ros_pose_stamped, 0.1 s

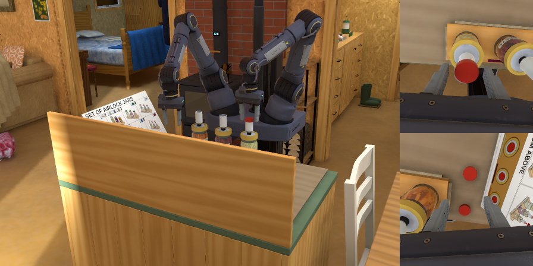R 437 -217 161, 0 1 -100, 26 -97 -1, 55. L 372 142 216, 0 0 -100, 0 -100 0, 55. Base. Camera 1903 857 783, -79 -50 -35, -52 85 -3
right_pose: {position: {x: 0.4369, y: -0.2166, z: 0.1609}, orientation: {x: -0.992, y: -0.129, z: 0.000, w: 0.004}}
right_gripper: {position: 0.0547}
left_pose: {position: {x: 0.3724, y: 0.1420, z: 0.2160}, orientation: {x: -1.000, y: -0.001, z: 0.000, w: 0.001}}
left_gripper: {position: 0.0548}
base: {forward: 0.0000, left: 0.0000, turn_left: 0.000}

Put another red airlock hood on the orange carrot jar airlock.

right_pose: {position: {x: 0.4367, y: -0.2165, z: 0.1607}, orientation: {x: -0.992, y: -0.129, z: -0.001, w: 0.004}}
right_gripper: {position: 0.0563}
left_pose: {position: {x: 0.3724, y: 0.1418, z: 0.2165}, orientation: {x: -1.000, y: -0.001, z: 0.000, w: 0.000}}
base: {forward: -0.0001, left: 0.0000, turn_left: 0.000}
